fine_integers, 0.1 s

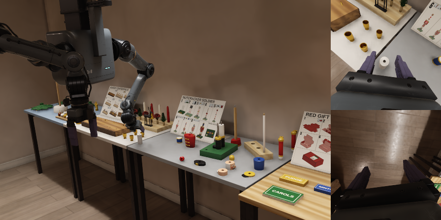R 349 -416 1160, 0 0 -100, 0 100 0, 94. L -52 480 882, -17 75 -64, 98 22 0, 55. Base. Camera 1230 -1268 1532, -50 83 -23, 86 50 -7
34895,-41646,116016,2,31413,6,9400,-5202,47985,88243,-14821,-18470,-6925,5468,0,0,0

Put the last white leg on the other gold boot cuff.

34879,-41662,116023,1,31415,3,9400,-5163,48208,85043,-14735,-18527,-6890,5468,1,-7,-2
